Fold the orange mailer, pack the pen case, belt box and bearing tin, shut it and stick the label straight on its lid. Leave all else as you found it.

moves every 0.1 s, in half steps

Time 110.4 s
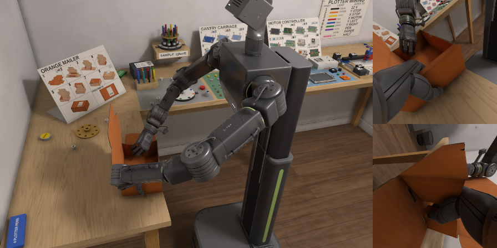C535 R444724509433574495508500400000t512530605i514541605m504542604r490539601l477539592e496677601 L457725457519598498501498400008t515471604i518450604m503451603r490452602l477450592e509651416

L508492500t500501500i500498500m500498500r500497500l500497500
L508490500501498494500t500502499i500497500m500497500r500496500l500496500
Lt500505499i500495500m500495500r500494500l500494500
L506500501501500496500t499507500i500496501m500494501r500493500l500493500
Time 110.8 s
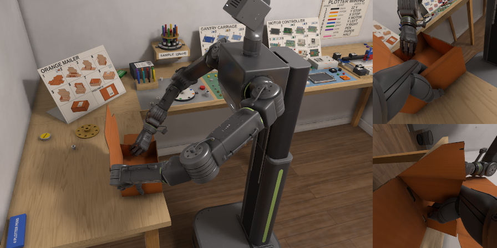C535 R443723508433574495508500400000t511530605i514541605m504542604r490540602l477539592e497676602 L457724457521598499502499400014t515474604i518447604m503448603r490447602l477445592e510649414

L503508503501500496500t498507500i500497501
L501514502501500496500t498504501i500498501m500497502
Rt501514495i502490496r501497499 L501518502501500496500t499501500m500498501
L502520500501500494500t500499500i500499500
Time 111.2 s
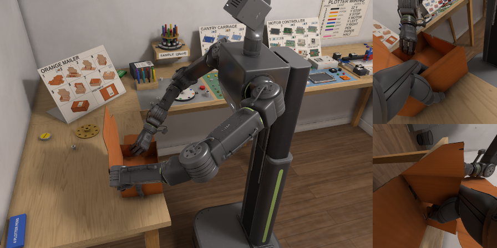C535 R444723508433574494508500400000t511530605i515540605m504542604r489540602l476540592e497676602 L457725457522597500502499400025t513481604i518443605m503444605r490443602l477440592e509651416

L504524499500500494500
Ri499493497l499499500 Lt500498500m500498501
Ri499495498r500497498 Lm500497501r499498501
hold
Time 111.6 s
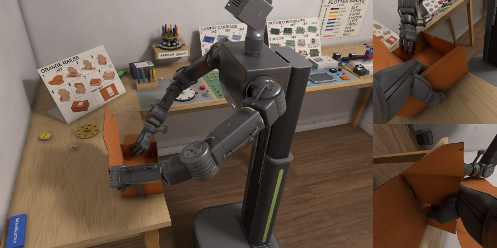C535 R444723508432573494508500400000t512529605i517540605m504542604r490540602l476540592e497676601 L457725457522597500502500400025t513481604i518443605m503444604r490443601l477440592e509651417

R500500498i499494498l500499499 Lt499497500m500496502r499497502
hold
Lm500496502
Ri500492497 Lt499497500m500495502r498497502
Rt501511496i500493497 Lr498496502
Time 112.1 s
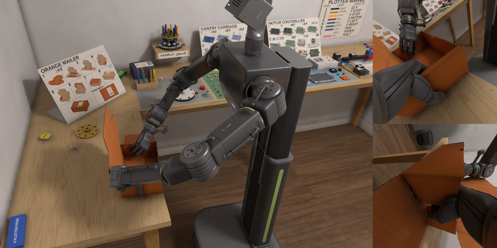C535 R444723508432574494509500400000t512530605i518541605m504542604r489540602l476540592e496676601 L457725457522598500502500400024t513480605i518443605m504444604r490443601l476440592e509651417

Rt500504499i500498499r500499499l500499500 Lm500495503
Rt500499500i499501500r500501500l500501500 Lt499496500m500494503
Ri500502501m500502500r500502500
Rt500499500i500503501m500503500r500503500l500503500 Lr498495502
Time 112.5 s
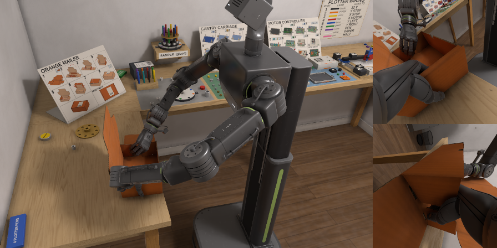C535 R444723508432573494509500400002t511527605i517541605m504543604r489541602l476541592e497676601 L457725457522598500502500400024t512480605i518443605m504444605r490443601l476440592e509651417

Rt500499500i500504501m500504501r500503500l500503500 Lm500493503
Rt500496499i499507500m500506500r500506500l500507500 Lt500496499r498495503
Rt501491499i499515501m500511501r500515501l499514500 L504524499
Rt502485499i500520500m500514501r500519500l499517500 Lm499492503
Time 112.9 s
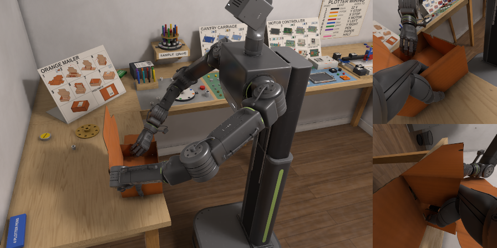C535 R444723508432573494509500400017t512521605i516550606m504552604r489552602l476551592e497676601 L457725457522598501502500400024t513479605i518443605m504444605r490443602l477440592e509651417

Rt501483499i501521499m500515501r500520500l500518501 Lr498494503
Rt501483500i501520499m499516501r501514500l499520500
Rt500484500i501519500m499518501r500518500l500519498 Lm500491503
Rt500484500i500518500m499521500r500516500l500516496 Lt500496499
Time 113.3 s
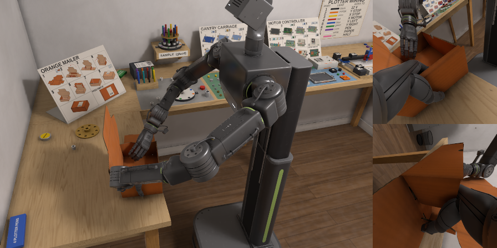C535 R444723508432573494509500400061t513501605i517576606m503572606r489574602l475576591e497676601 L457725457522598501502500400024t513479605i518443605m503444605r489443602l477440592e509651417

Rt500483497i500517498m500522498r500521499l501514494 Lr498493503
Rt500483494i500517495m500519496r500519497l501515491 Lm499490503
Rt501481490i500517492m500519492r501516494l501516489
Rt497482489i500518489m500516491r500517490l499515488
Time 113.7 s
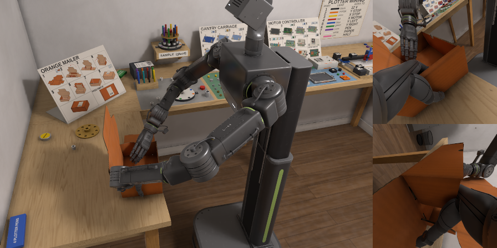C535 R444723508432573494509500400081t513479598i517597600m503597601r490596598l477594581e497676601 L457725457522598501502500400024t513479605i518443605m503443605r489443602l477440592e509651417

Rt500486489i500514489m500514490r500516489l498513488 Lr498492503
Rt500493493i500510492m500511492l498508491 Lt499495498m500490503
Rr500507495l499505494
Ri500503498 Lm500489503
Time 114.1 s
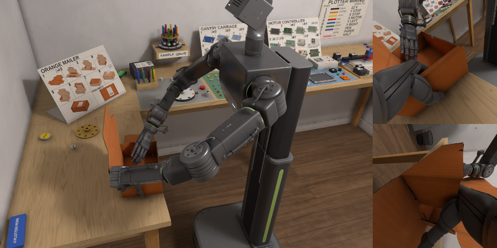C535 R444723508432573494509500400081t513469589i518610590m503610591r489611588l475604571e497676601 L457725457522598501502500400024t512479604i518443605m503443605r489443602l477440592e509651417

Lr498491503
Rr500500499 Lt500495499
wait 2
R500492500 Lt500495500r498490503
R503482503
R505474503 Lm499489504
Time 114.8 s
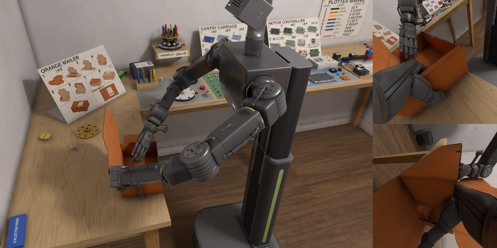C535 R445721509432573494509500400081t513469589i518610590m503611591r489611587l474605571e496676602 L457725457522598501502500400024t513479604i518443605m504443605r490443602l477440592e509651417

R507472506 L504524499
R508464510 L504518501
R509456515e494472525 L506512501r498490502
R509444523 L505504503m499489503
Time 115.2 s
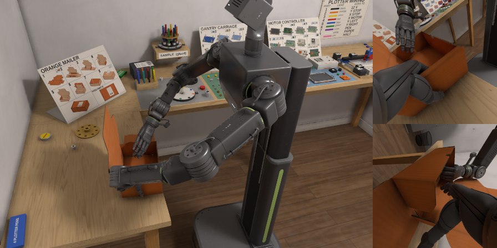C535 R446714510432573494508500400081t513469589i518610590m503611591r489611587l474605571e496673605 L457725457523597500502500400024t513478605i518443605m503442606r489442602l477440592e509651417

R511436530 L505500505
R516430537 L505498505t500497499
R519430540 Lm500493502
R515448531 Lm500496501r500499500
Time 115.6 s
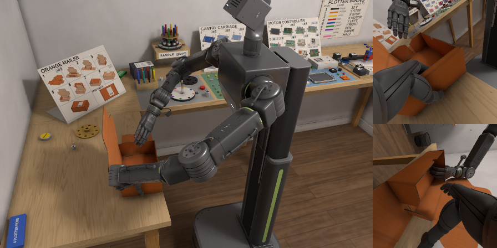C535 R448703517432574494508500400081t513469589i518610590m503611591r489611587l474605571e496666612 L457724457524597500502499400025t513476604i518443605m503435608r488434604l477440592e509651417

R510472517 L506502501t500499500m500499500r501501500
Lt499500500m500501500r501506499
Lt500501500m500503499r501507499
Lt500501500m501504499r501506499
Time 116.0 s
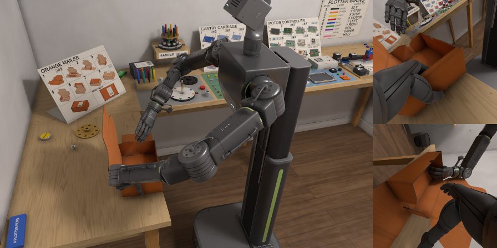C535 R449700518433574494508500400081t513469589i518610590m503611591r489611587l474605571e496663614 L457724457525597500502499400025t512477604i518443605m503436607r489439603l477440592e509651417

Lt500501500m501505499
Lt500502500m500505498
R504502491501498494500 Lm500504499r500501499
R511504472505494481500
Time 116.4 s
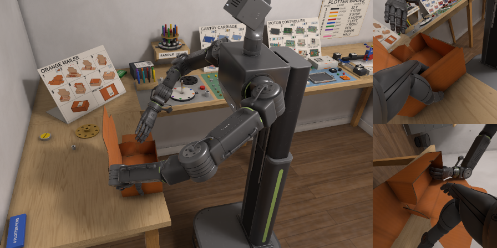C535 R449701517434575494509500400081t513469589i518610590m503611591r489611587l474605571e496663614 L457724457525597500502499400024t512479604i518443605m503442605r489442602l477440592e509651417

R516508454506488467500 Lm500501500
R520510445509486457500
R521510441509486455500
R521510441510486453500
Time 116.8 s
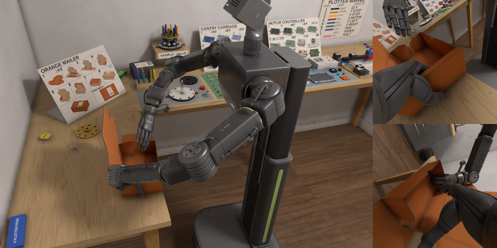C535 R453703508454589494517502401081t513469589i518610590m503611591r489611587l474605571e488663606 L457724457525597500502499400024t512479604i518443605m503442605r489442602l477440592e509651417

R521510441510486453500
R519510441509486455500
R521510441509486455500 L502504499
R521512441509486455500 L502508500
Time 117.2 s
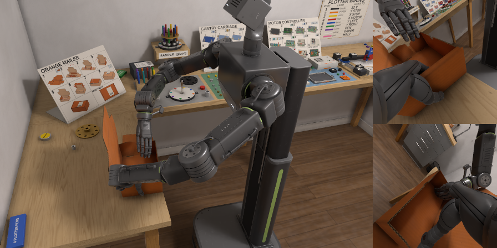C535 R457705498480598497526502403081t513469589i518610590m503611591r489611587l474605571e481663593 L457724457525597500502499400024t512479604i518443605m503442605r489442602l477440592e509651417

R522518446508488459500 L504512501
R519534457506490467500
R519548472503494478500
R517552488
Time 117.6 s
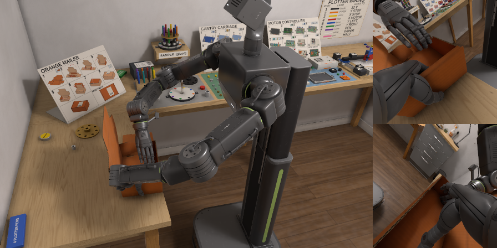C535 R461712491499600500532500405081t513469589i518610590m503611591r489611587l474605571e478665581 L457725458524597500502499400024t512479604i518443605m503443605r489442602l476440592e509651417

R517542498
R516526504500500500500 Lr500499501
R516512504
R514504503
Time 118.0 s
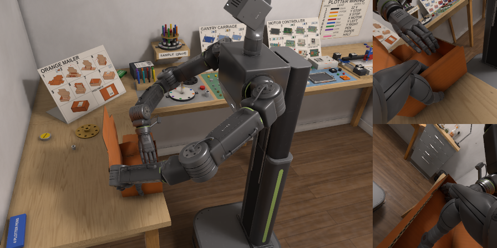C535 R463716491500600500532500405081t513469589i518610590m503611591r489611587l474605571e480668581 L457725458524597500502499400024t512479604i518443605m503443605r489442602l476440592e509651417

R512500503 Lm500499500
hold
hold
hold
R504500499 L505512497
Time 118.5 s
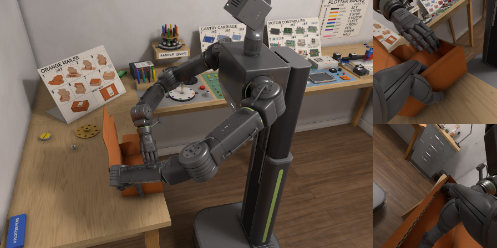C535 R464716492500600500532500405081t513469589i517610590m503611591r489611587l474605571e480668582 L457725458524597500502499400024t512479604i518443605m503442605r490442602l476440592e509651417

L505514497
R506500500 L504516499
R506500501 Lr500498501
L505520497t501497500i500502500r500503501l500504500
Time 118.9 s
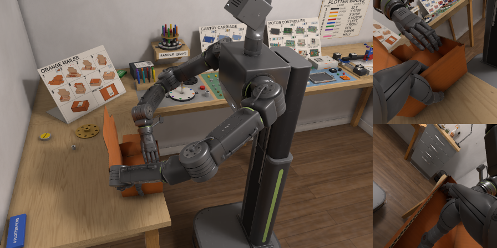C535 R465716492500600500532500405081t513469589i517610590m503611591r489611587l474605571e480668582 L457725458523597500502500400024t512479604i518443605m504443605r490443601l476440592e509651417

L505524497t501491498i500505499m500501500r500504501l500505500
Lt501485496i500507498m500503499
Lt501488497m500502500
Lt501491498i500501500m500501500r499504501
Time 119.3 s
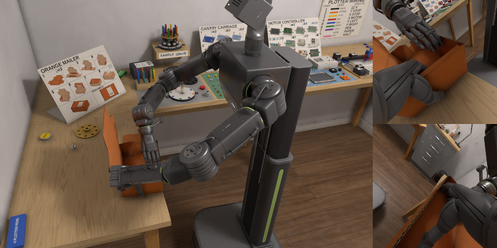C535 R466716492500600500532500405081t513469589i517610590m503611591r489611587l474605571e480668582 L457725458522597501502500400018t513478604i518449603m504445604r490443601l476445592e509652417

Lt500494499i500497501m500499501
Lt500496499i500496501
Lt500497500m500498501
Lt500498500i500497501
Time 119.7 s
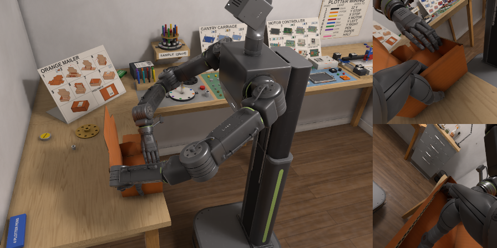C535 R466716492500600500532500405081t513469589i517610590m503611591r489611587l474605571e480668582 L457725458523597501502500400022t513479604i518445605m504445604r490444601l476445592e509652417

Lt500499500m500497501
hold
R499500498 Lt500499500i500499500
R497500495
Lt500499500
hold
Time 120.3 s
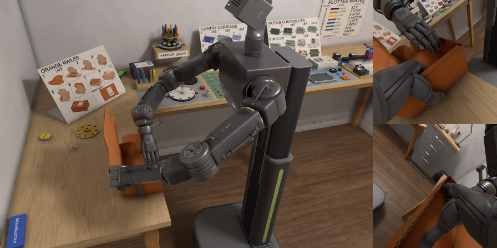C535 R465716492500600500532500405081t513469589i517610590m503611591r489611587l474605571e480668582 L457725458523597501502501400024t513480605i518443605m504445604r490444601l476445592e509652418

hold
L506516491497496495500t500497499
L507510489497494497500t500492498i500503499m500499500
L507502487498494500500t501487497i500506499m500501500
L508498485498494501500t501486496i500506498
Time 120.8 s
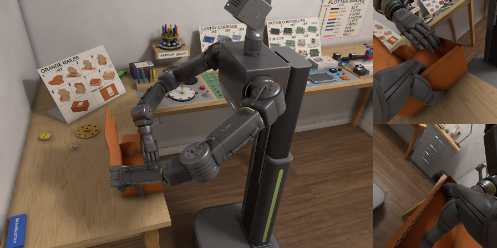C535 R465716492500600500532500405081t513469589i517610590m503611591r489611587l474605571e480668582 L457725457522598501504500400020t513477604i518446604m504444604r490444602l476445592e510651416

L507496489t501486497i500506499m500503500l501501500
Lt501487496m500503499r500504500l501502500e499490496
Ll501503500
Lt500490497i500504499m500503499r500503500l500503500
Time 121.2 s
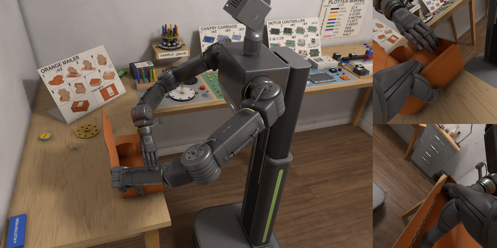C535 R465716491500600500532500405081t513469589i517610590m503611591r489611587l474605571e480668582 L458725455521598500505499400010t514471603i518450604m504447604r489449602l477447592e511650414

Ri501500500 L501504502500498498500m500502500r500502500
L501510502501498496500r500502500
L502514500t500490497i499504499m500501500r500502500l501501500
L502518500501498496500m500501500
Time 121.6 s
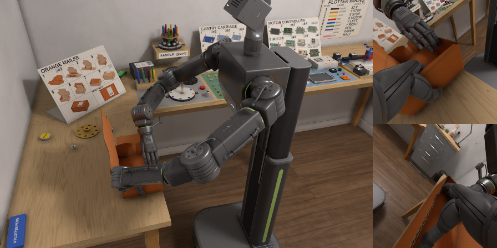C535 R465716491500600500532500405081t513469589i517610590m503611591r489611587l474605571e480668582 L458725456522598500505499400008t514471603i518452604m504449604r489451602l477449592e510650415

Ri502500499 L502522499501498494500t500489496l500501500
L502526499m500501500l500501500
L502526499500500492500
Ri503502499
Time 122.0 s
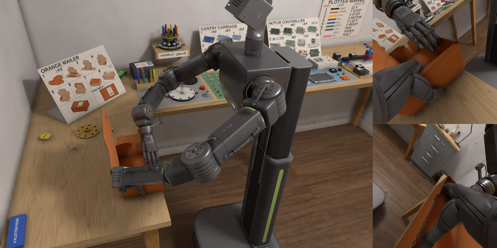C535 R465716491500600500531500405081t513469589i517609590m503611591r489611587l474605571e480668582 L458725456522598501506499400008t514472603i517453603m504450603r490452601l477450592e510651415

hold
L503526497
Ri503502499
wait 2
R492494498 L504514501t501481493i500506498m500502500
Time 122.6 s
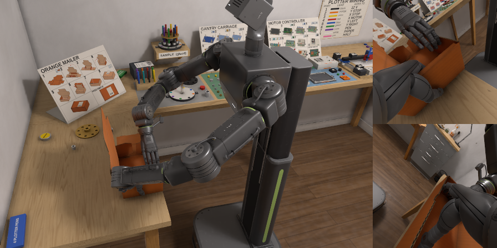C535 R465716491500600500531500405081t513469589i517610590m503611591r489611587l474605571e480668582 L458725456522598500505499400008t514472603i517453603m504450603r490452601l477451592e510651416

R488484499 L505504503t501478491i500508497m500503499
R485468509i503501499 L509502504t501477490m500503499r500501501l500501500
R488456522i500500499 L517502506t501477490i500509496m500503499r500502501l500502500
R504448534i498499501 L529502509i500511496r500503501
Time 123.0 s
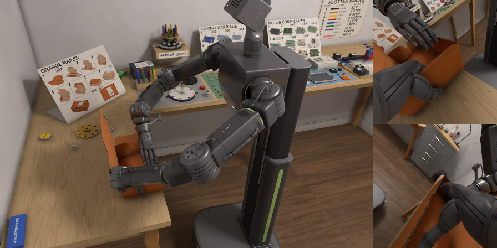C535 R463712492500600500532500405081t513469589i520611589m503611591r489611587l474605571e479666583 L458725456523597500506499400005t514470603i517452604m504453603r490452602l477451592e510650415

R519446538 L538502514501500496500
R532450537 L544502513i499512495r500501500
R535456532 L545504511m500502499
R532466527 L539504510i499513494
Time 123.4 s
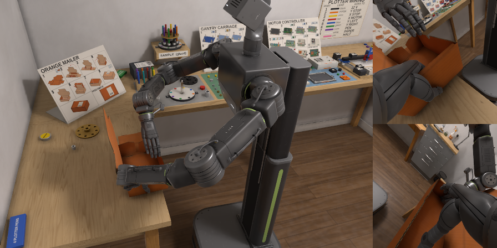C535 R467703499499600500532500405081t513469589i518610590m503611591r489611587l474605571e479663590 L464725458524597501505499400004t514469603i516451604m504453603r490454602l477453592e514650411

R526472521500502498500e502482525 L533504508
R519480515 L525504506
R512484511 L518504502
hold
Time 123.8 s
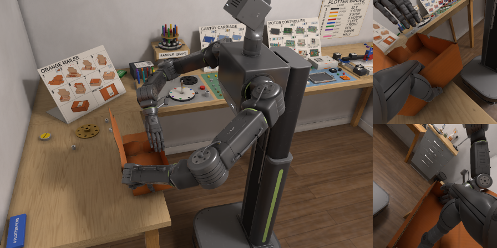C535 R470699501500600500531500405081t513469589i518610590m503611591r489611587l474605571e480661594 L467725459524597500505499400004t513469603i515452604m504453603r490454602l476453592e516649409

hold
hold
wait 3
R505498503
hold
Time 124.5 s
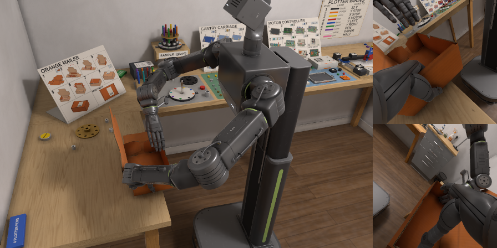C535 R471699502500600500531500405081t513469589i518610590m503611591r489611587l474605571e480660594 L468725459524597500505499400004t513469603i515452604m504453603r490454602l476453592e516649408

hold
hold
hold
Re505514495
R502500499e516538487
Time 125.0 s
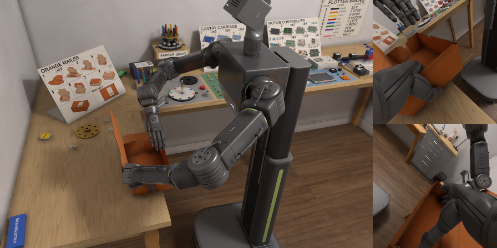C535 R471698502500600500531500405081t513469589i518610590m503611591r489611587l474605571e480661595 L468725459524597500505499400004t513469603i515452604m504453603r490454602l476453592e516649408

Re528560480
Re535570474
Re539572468
Re532554473 Lt503479491
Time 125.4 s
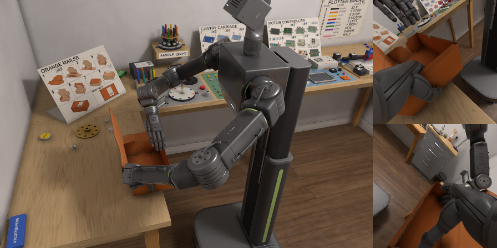C535 R471698502500600500531500405081t513469589i518610590m503611591r489611587l474605571e486671591 L468725459524597500505499400004t513469603i515452604m504453603r490454602l476453592e516649408

hold
hold
L506504501
hold
hold
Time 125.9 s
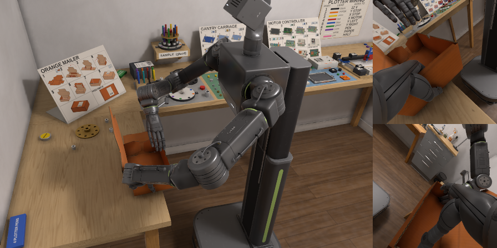C535 R471699502500600500531500405081t513469589i518610590m503611591r489611587l474605571e488675589 L468725459524597500505499400004t514469603i515452604m504453603r490454602l476453592e516649408

R492496541500502502500e502480542 Lt502488496i501508498m500501500
R485494577498506501500e518476575 Lt500499500i500501500m500501500
R484496589488516497500 Lt500501500i500499500m500499500r500499500l500499500
R488498571481526495500 Lt500501500i499498500m500498500r500498500l500498500
